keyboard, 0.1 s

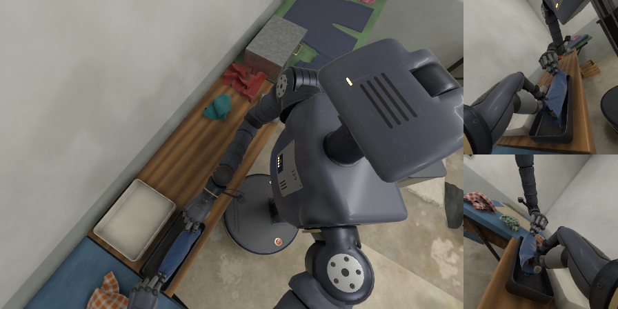R -89 791 31, -37 75 -54, -43 -66 -62, 0, tips 14 40 125, 22 50 125, 4 50 126, -10 43 56, -22 42 51. L -179 788 -116, 14 80 59, -19 60 -77, 0, tips 16 -39 126, 23 -50 125, 8 -50 127, -10 -43 56, -22 -42 51. Base. Camera 876, 6 92 38, 100 -7 0

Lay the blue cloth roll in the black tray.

R> a4 f3 w2 L> a3 f3 w2
